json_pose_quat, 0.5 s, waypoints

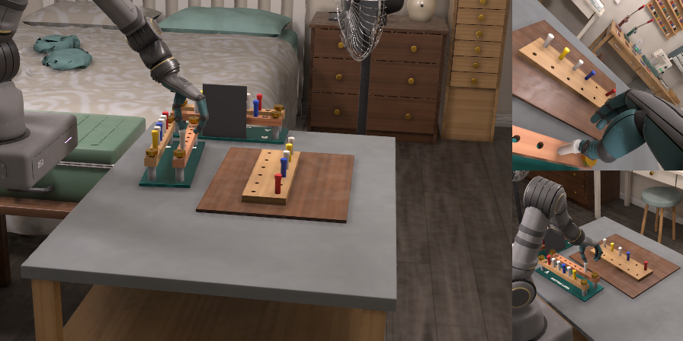R 445 133 121, 0 -4 -100, 95 -30 1, 28, tips 13 20 104, 17 60 105, 4 60 105. Base. Camera 834 -1588 662, -13 93 -34, 99 15 2
{"arm": {"position": [0.445, 0.133, 0.121], "rotation": [0.016, 0.806, 0.591, -0.013], "gripper": 0.028, "thumb": [0.013, 0.020, 0.104], "index": [0.017, 0.060, 0.105], "middle": [0.004, 0.060, 0.105]}, "base": [0.000, 0.000, 0.000]}

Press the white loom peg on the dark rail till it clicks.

{"arm": {"position": [0.444, 0.135, 0.106], "rotation": [0.016, 0.806, 0.591, -0.012], "gripper": 0.029, "thumb": [0.013, 0.019, 0.105], "index": [0.017, 0.061, 0.105], "middle": [0.003, 0.061, 0.105]}}
